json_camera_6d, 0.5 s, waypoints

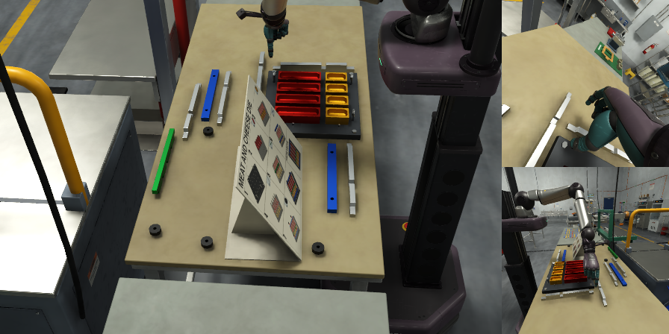R 70 -409 2006, 4 72 70, 9 -70 71, 51, tips 15 2 125, 15 92 125, 6 44 74, -10 40 66, -21 39 59. Base. Camera 2058, -3 -72 -70
{"arm": {"position": [0.070, -0.409, 2.006], "rotation": [-0.995, -0.033, 0.089, 0.087, -0.698, 0.711], "gripper": 0.051, "thumb": [0.015, 0.002, 0.125], "index": [0.015, 0.092, 0.125], "middle": [0.006, 0.044, 0.074], "ring": [-0.010, 0.040, 0.066], "little": [-0.021, 0.039, 0.059]}, "base": [0.000, 0.000, 0.000]}

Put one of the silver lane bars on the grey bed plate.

{"arm": {"position": [0.039, -0.409, 2.061], "rotation": [-0.996, -0.035, 0.087, 0.086, -0.700, 0.709], "gripper": 0.051, "thumb": [0.015, 0.002, 0.124], "index": [0.015, 0.092, 0.125], "middle": [0.006, 0.044, 0.074], "ring": [-0.010, 0.040, 0.066], "little": [-0.022, 0.040, 0.059]}, "base": [0.000, 0.000, 0.000]}
